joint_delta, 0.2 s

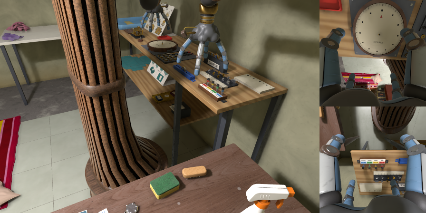R joints 92 73 -143 137 37 -72 27, 293 -331 1085, 0 0 -100, 81 58 0, 195, tips 0 -110 179, 109 0 179, 0 110 179, -110 0 179. L joints -36 31 85 100 -32 -101 74, 550 460 1071, 0 0 -100, 64 -77 0, 195, tips 0 110 179, 110 0 179, 0 -110 179, -110 0 179. Torso joints 710. Base. Camera -394 -981 1447, 47 69 -55, 82 -57 0

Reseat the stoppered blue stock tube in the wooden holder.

done
